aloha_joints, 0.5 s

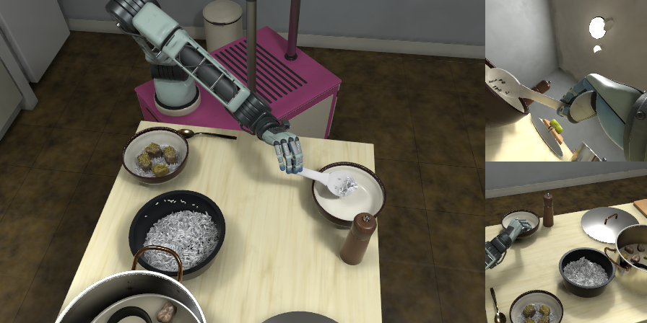R joints -44 31 57 106 15 -49 -50, 335 704 127, 28 83 -48, -8 52 85, 0, tips 13 32 104, 17 45 105, 5 44 105, -11 41 102, -23 42 92. Camera 777 1105 913, -36 -50 -79, -80 60 -2
[-0.760, 0.538, 0.989, 1.844, 0.270, -0.850, -0.880, 0.00, 0.013, 0.032, 0.104, 0.017, 0.045, 0.105, 0.005, 0.044, 0.105, -0.011, 0.041, 0.102, -0.023, 0.042, 0.092]

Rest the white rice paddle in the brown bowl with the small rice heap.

[-0.889, 0.459, 0.883, 1.734, 0.873, -0.673, -1.199, 0.00, 0.014, 0.063, 0.087, 0.017, 0.024, 0.093, 0.004, 0.035, 0.101, -0.009, 0.034, 0.098, -0.023, 0.042, 0.092]
